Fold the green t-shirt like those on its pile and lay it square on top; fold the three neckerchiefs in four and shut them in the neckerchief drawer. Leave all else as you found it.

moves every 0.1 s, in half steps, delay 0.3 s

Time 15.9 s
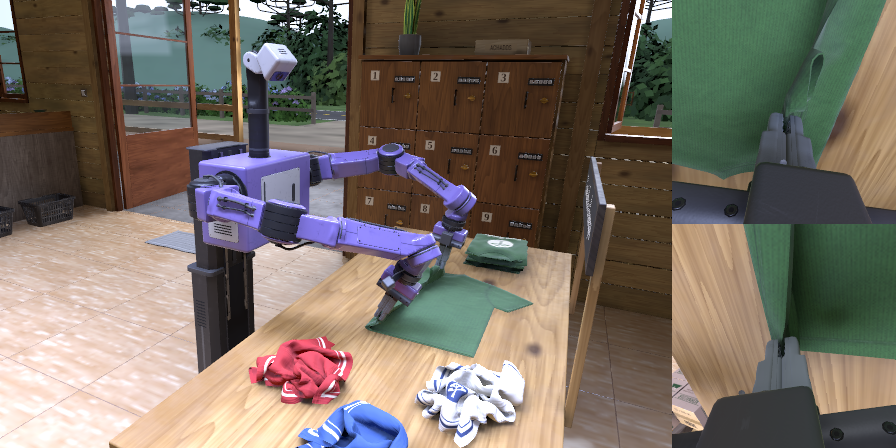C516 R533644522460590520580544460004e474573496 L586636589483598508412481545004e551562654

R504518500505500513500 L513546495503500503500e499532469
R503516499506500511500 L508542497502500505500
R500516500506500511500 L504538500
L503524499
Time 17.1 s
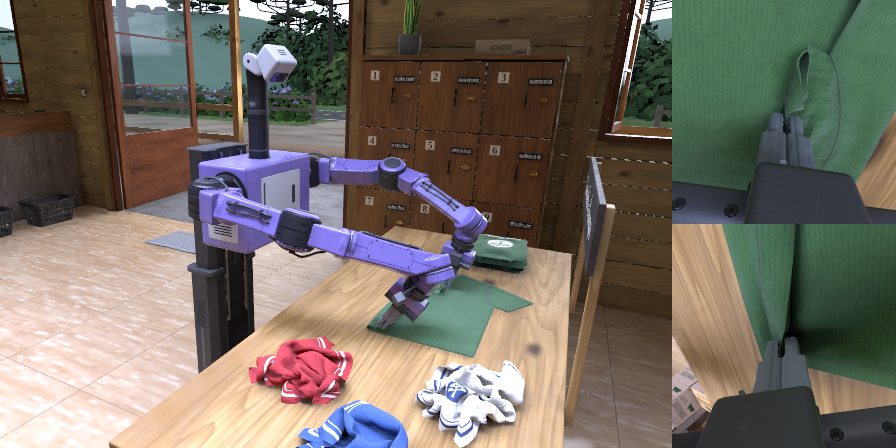C516 R534649521449582526573557463004e481581506 L591650587479597511413476544004e551573643

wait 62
R500498500500500500512 L500500500500500500511
R501496498498500499522 L501498498500500500522
R511494494494500489500 L511496494496500494500
R523496489489500477504 L523496489493500486503
R533494485484500468500 L533494485492500483500
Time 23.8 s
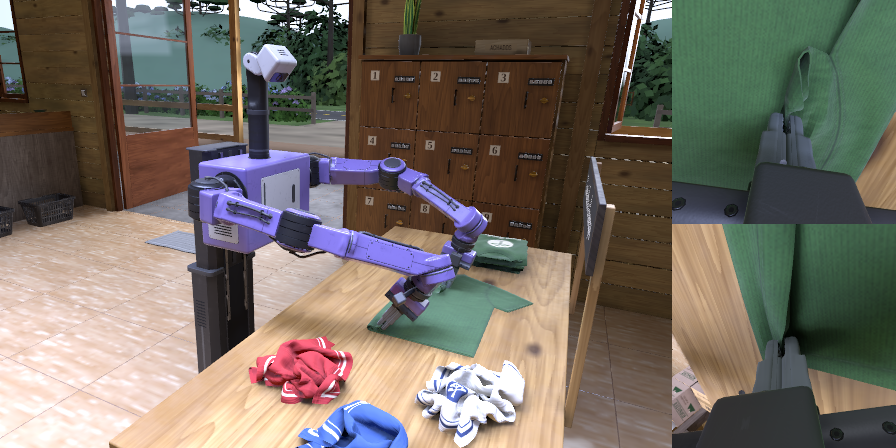C516 R534649521449582526573557463023e481581506 L591650587479597511413476544025e551573643

R535496481483500466503 L535494481491500481500
R537496482484500464500 L537494482490500482500
R537494482485500465500 L535492481490500482500
R533478485485500467500e474476466 L532476484493500486500
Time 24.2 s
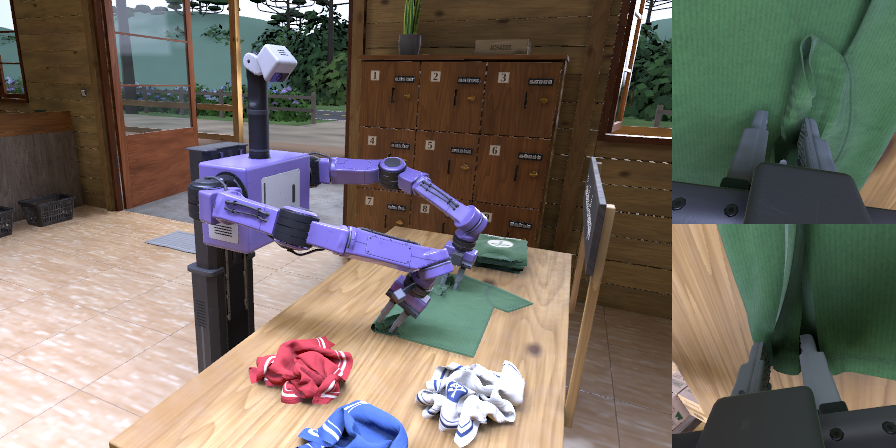C516 R538648520459589520579546460032e479577502 L594649585485599508412483545029e551572643

R531458486484500468500 L528456487494500489503e500484500
R528442487486500469500 L526442488495500491500e498478499
R528436487486500469500 L523436489495500491500e500480500
R528432487486500469500 L523434489497500492500
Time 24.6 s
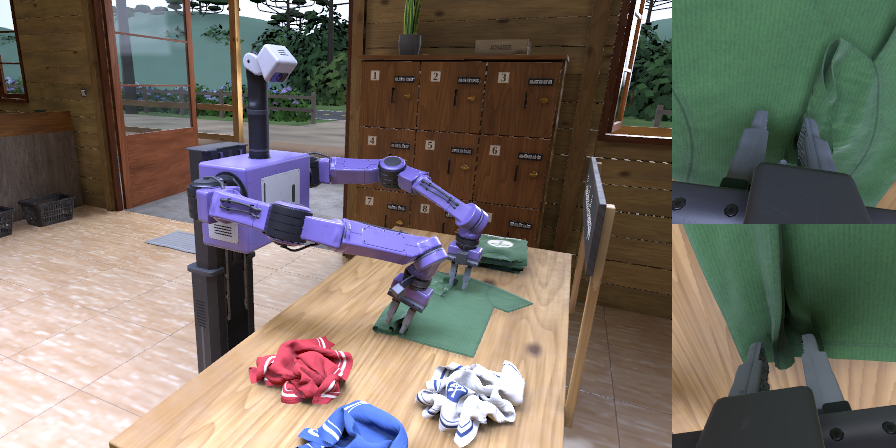C516 R543646517476596512586526456032e475573497 L600647582493600503411493545029e551570642

R526436488487500472500 L523436489497500492500
R518454490489500480500 L514456493
L508474497
L503490499
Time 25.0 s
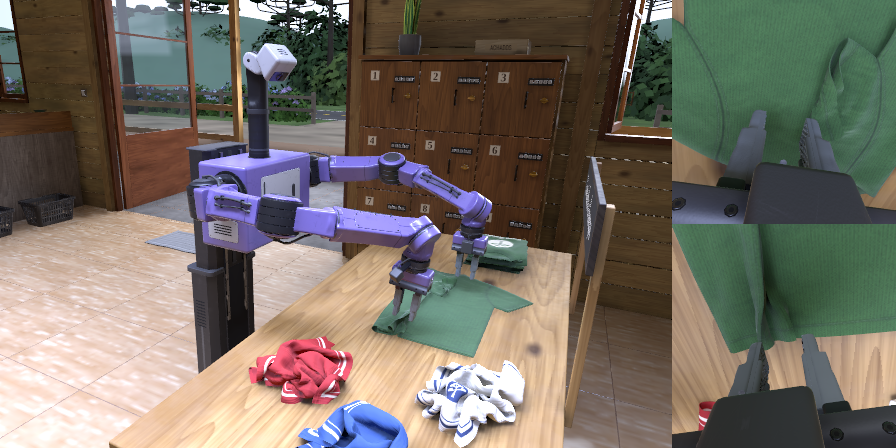C516 R547638515491600505589510455032e472568494 L603638581498600501411497545032e550568642

R502498501
hold
hold
L477516516500500500497
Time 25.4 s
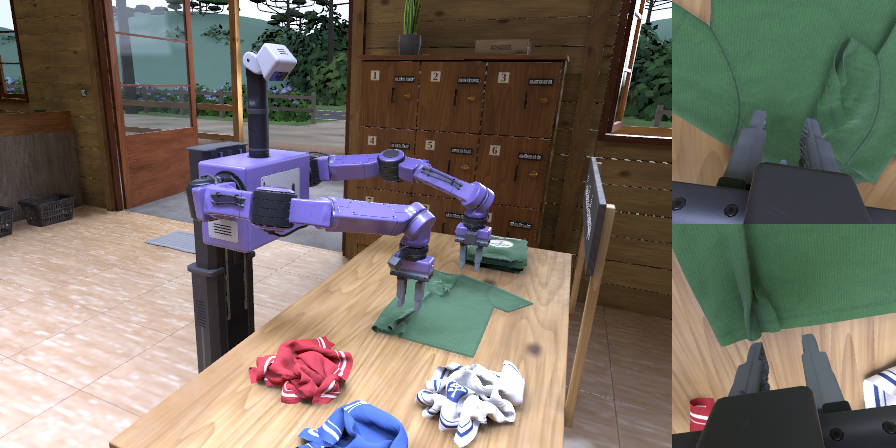C516 R550632513500600500589500455032e469565492 L605632580500600500411500545032e550565642

L455530530
L438544544e503492585
L429546549e501500589
L426548550
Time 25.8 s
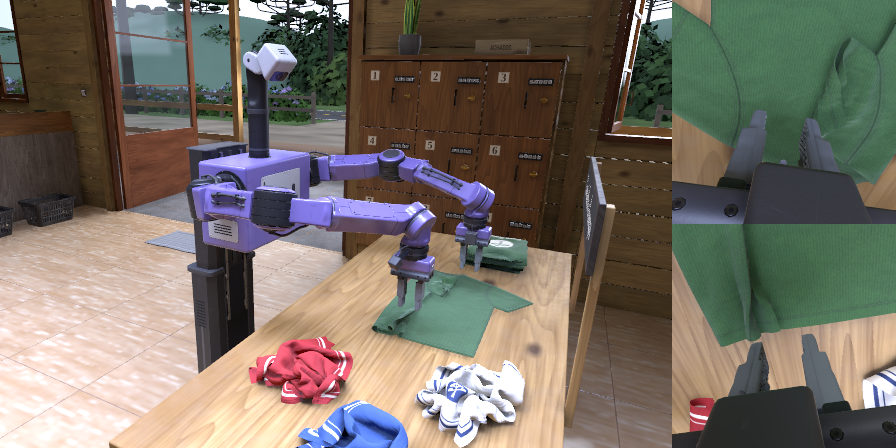C516 R550632513500600500589500455032e469565492 L604633580500600500411500545029e551565645

L430546547
L449546534
L469544519
L486542507
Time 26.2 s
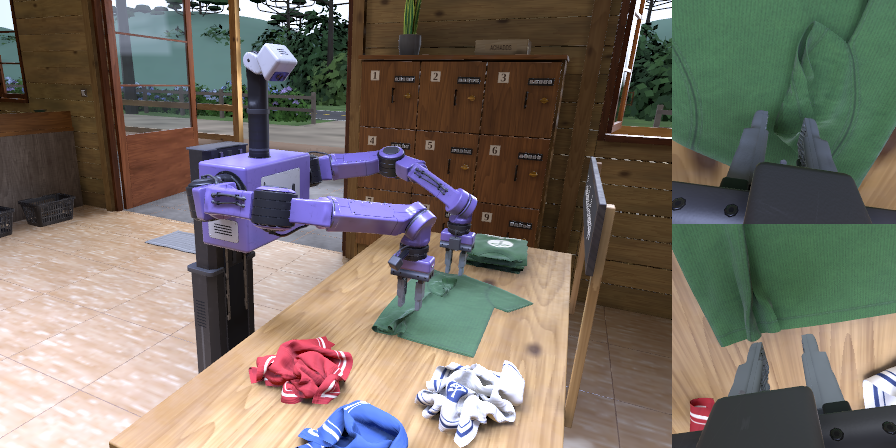C516 R550632514500600500589500455032e469565492 L594640587500600500411500545029e551564656

L496540500
L509528495
L525516489
L536506484500500500497
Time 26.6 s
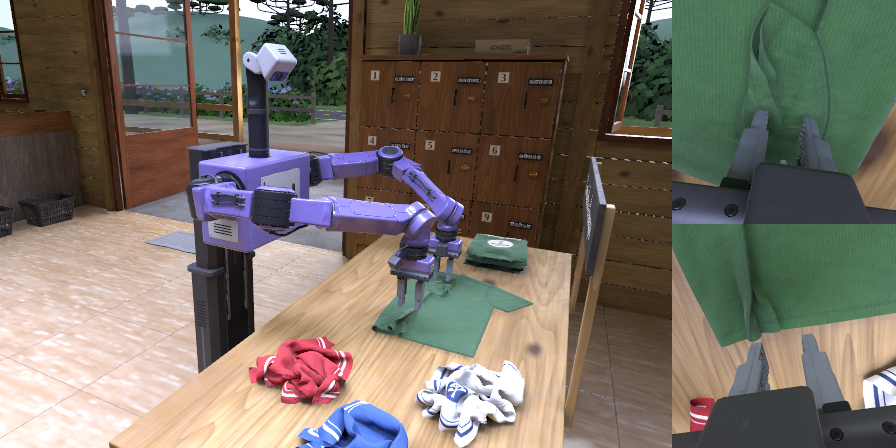C516 R550632514500600500589500455032e469565492 L588648592500600500411500545029e551566662

L540502481
L540500479
L540500479e501516463
L540500479e502524461
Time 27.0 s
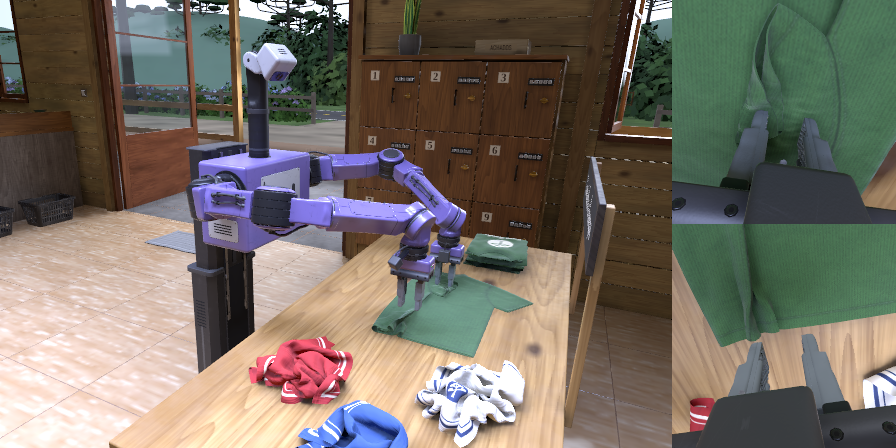C516 R550632514500600500589500455032e469565492 L591651590500600500411499545026e551568657

L540502479e499520460
L542500480e499518455
L540498481
L533484482
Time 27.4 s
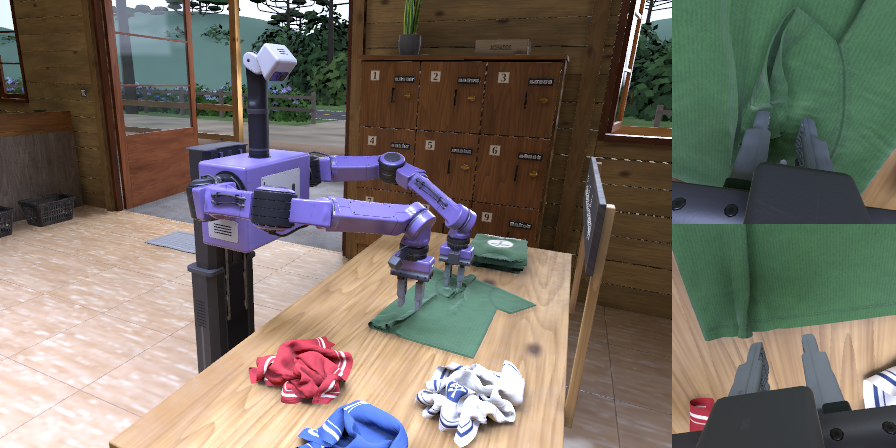C516 R550632514500600500589500455032e469565492 L597651587499600500411499545026e551570652

L525468485
L517454486
L513446486
L510444487
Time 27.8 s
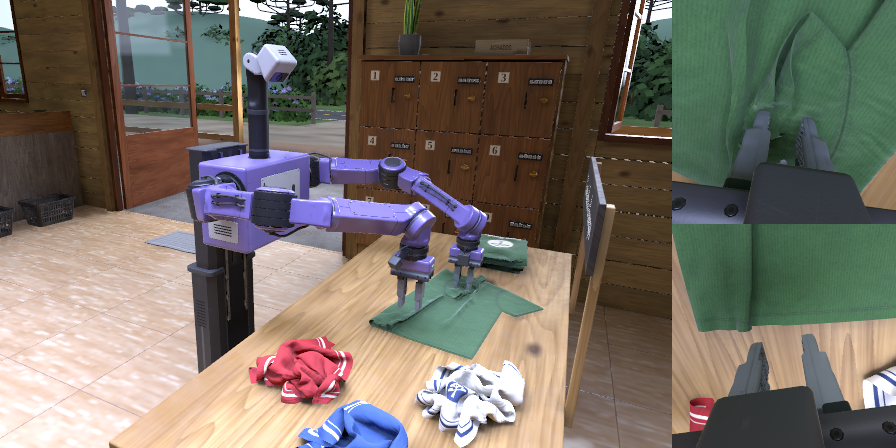C516 R550632513500600500589500455032e469565492 L604650583499600500411499545026e551572644

L510448487
L509464491
hold
L501492498
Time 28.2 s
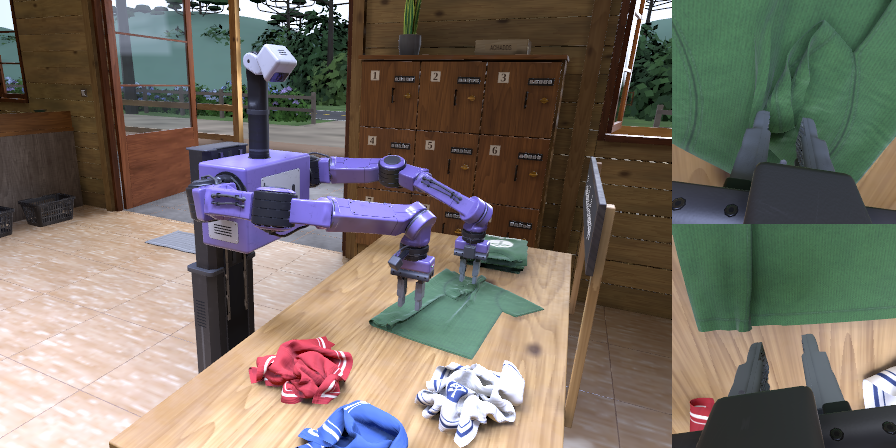C516 R550632514500600500589500455032e469565492 L606641581500600500411500545026e550569641

hold
hold
hold
B503500500
